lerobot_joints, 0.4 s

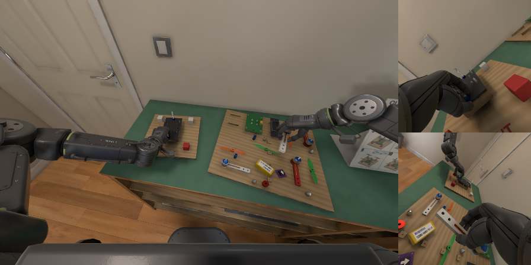R joints 114 87 -117 113 116 -56 -43, 431 -320 172, 1 3 -100, 50 87 4, 14, tips 13 26 104, 19 53 104, 6 53 105, -8 36 47, -18 35 43. L joints 87 48 -123 123 -3 -66 109, 519 148 64, 42 -4 -91, -90 9 -42, 13, tips 13 -26 104, 20 -52 105, 6 -52 105, -9 -36 47, -18 -35 43. Torso joints 758. Base. Head 0 50. Camera 131 -1 563, 64 0 -77, 0 -100 0
{"right_j1.pos": 113.7, "right_j2.pos": 87.0, "right_j3.pos": -116.6, "right_j4.pos": 113.0, "right_j5.pos": 115.6, "right_j6.pos": -55.8, "right_j7.pos": -42.9, "right_grip.pos": 17, "right_thumb_x.pos": 12.9, "right_thumb_y.pos": 26.5, "right_thumb_z.pos": 104.3, "right_index_x.pos": 19.4, "right_index_y.pos": 53.0, "right_index_z.pos": 104.5, "right_middle_x.pos": 5.7, "right_middle_y.pos": 52.7, "right_middle_z.pos": 104.7, "right_ring_x.pos": -8.1, "right_ring_y.pos": 35.8, "right_ring_z.pos": 46.6, "right_little_x.pos": -18.5, "right_little_y.pos": 35.5, "right_little_z.pos": 42.9, "left_j1.pos": 86.8, "left_j2.pos": 48.2, "left_j3.pos": -122.8, "left_j4.pos": 123.1, "left_j5.pos": -2.6, "left_j6.pos": -65.7, "left_j7.pos": 109.1, "left_grip.pos": 16, "left_thumb_x.pos": 13.2, "left_thumb_y.pos": -26.3, "left_thumb_z.pos": 104.0, "left_index_x.pos": 19.7, "left_index_y.pos": -51.8, "left_index_z.pos": 104.6, "left_middle_x.pos": 5.6, "left_middle_y.pos": -52.2, "left_middle_z.pos": 105.1, "left_ring_x.pos": -8.8, "left_ring_y.pos": -35.7, "left_ring_z.pos": 47.3, "left_little_x.pos": -18.4, "left_little_y.pos": -35.3, "left_little_z.pos": 43.0, "t1.pos": 757.6, "forward.pos": 0.0, "left.pos": 0.0, "turn_left.pos": 0.0, "pan.pos": 0.1, "tilt.pos": 49.9}

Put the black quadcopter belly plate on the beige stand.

{"right_j1.pos": 113.7, "right_j2.pos": 87.0, "right_j3.pos": -116.6, "right_j4.pos": 113.1, "right_j5.pos": 115.5, "right_j6.pos": -55.8, "right_j7.pos": -42.8, "right_grip.pos": 0, "right_thumb_x.pos": 13.3, "right_thumb_y.pos": 37.4, "right_thumb_z.pos": 101.2, "right_index_x.pos": 19.3, "right_index_y.pos": 48.0, "right_index_z.pos": 102.9, "right_middle_x.pos": 4.6, "right_middle_y.pos": 47.7, "right_middle_z.pos": 102.5, "right_ring_x.pos": -8.2, "right_ring_y.pos": 35.0, "right_ring_z.pos": 47.0, "right_little_x.pos": -18.2, "right_little_y.pos": 35.6, "right_little_z.pos": 43.1, "left_j1.pos": 85.4, "left_j2.pos": 46.7, "left_j3.pos": -122.5, "left_j4.pos": 122.3, "left_j5.pos": -2.7, "left_j6.pos": -68.6, "left_j7.pos": 109.4, "left_grip.pos": 1, "left_thumb_x.pos": 14.6, "left_thumb_y.pos": -38.2, "left_thumb_z.pos": 100.2, "left_index_x.pos": 18.3, "left_index_y.pos": -44.9, "left_index_z.pos": 102.1, "left_middle_x.pos": 5.5, "left_middle_y.pos": -46.0, "left_middle_z.pos": 102.7, "left_ring_x.pos": -9.0, "left_ring_y.pos": -36.0, "left_ring_z.pos": 47.2, "left_little_x.pos": -18.1, "left_little_y.pos": -35.3, "left_little_z.pos": 43.0, "t1.pos": 757.7, "forward.pos": 0.0, "left.pos": 0.1, "turn_left.pos": 0.0, "pan.pos": 0.1, "tilt.pos": 49.9}
